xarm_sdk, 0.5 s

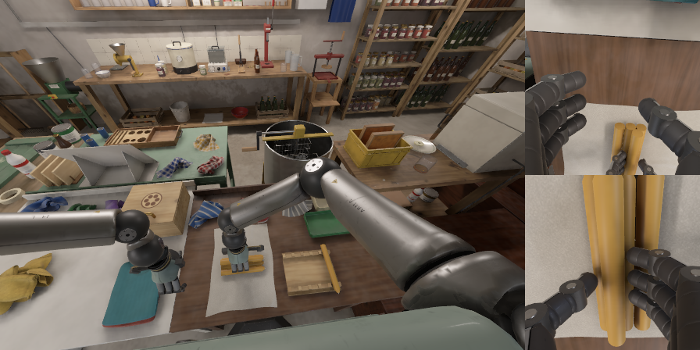R 390 55 41, 2 -1 -100, -100 -2 -2, 28, tips 0 -23 144, 23 22 147, 0 22 147, -23 22 147. L 332 265 133, 0 0 -100, 100 -1 0, 49, tips 0 34 145, 23 -33 147, 0 -33 147, -23 -33 147. Base. Camera 135 -6 816, 68 -8 -73, -11 -99 0
right.set_servo_cartesian([389.7, 54.6, 41.2, -179.0, -0.6, -89.0])
right.set_gripper_position(187)
right.move_thumb(0.0, -23.2, 144.5)
right.move_index(23.0, 21.8, 146.6)
right.move_middle(0.0, 22.2, 147.1)
right.move_ring(-23.0, 22.4, 147.1)
left.set_servo_cartesian([331.6, 264.8, 133.4, 180.0, -0.1, 89.6])
left.set_gripper_position(332)
left.move_thumb(0.0, 34.2, 144.8)
left.move_index(23.0, -32.7, 146.7)
left.move_middle(0.0, -32.7, 146.7)
left.move_ring(-23.0, -32.7, 146.7)
base.move(0.0, 0.0, 0.0)

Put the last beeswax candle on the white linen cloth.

right.set_servo_cartesian([388.9, 50.4, 74.3, -179.0, -0.7, -90.0])
right.set_gripper_position(193)
right.move_thumb(0.0, -24.1, 144.7)
right.move_index(23.0, 21.9, 146.3)
right.move_middle(0.0, 22.3, 147.0)
right.move_ring(-23.0, 22.5, 147.1)
left.set_servo_cartesian([331.6, 264.9, 133.4, 180.0, -0.2, 89.6])
left.set_gripper_position(335)
left.move_thumb(0.0, 34.7, 144.8)
left.move_index(23.0, -33.1, 146.8)
left.move_middle(0.0, -33.1, 146.8)
left.move_ring(-23.0, -33.1, 146.8)
base.move(-0.2, 0.0, 0.0)
